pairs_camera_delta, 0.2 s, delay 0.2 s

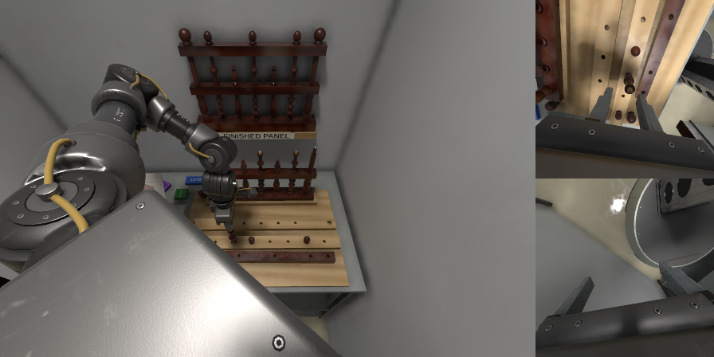R 206 863 564, -1 63 78, -77 -50 40, 110. L -127 142 734, 0 64 77, 1 77 -64, 40. Base. Head 39 50. Camera 1609, 0 -64 -77

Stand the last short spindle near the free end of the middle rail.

R: position x=+0 y=+0 z=+0 | L: position x=-5 y=+69 z=+66 rotation rx=+0.0 ry=+0.1 rz=-0.1 | base forward=+0 left=+0 turn_left=+0.0 | head pan=-0.1 tilt=+0.0
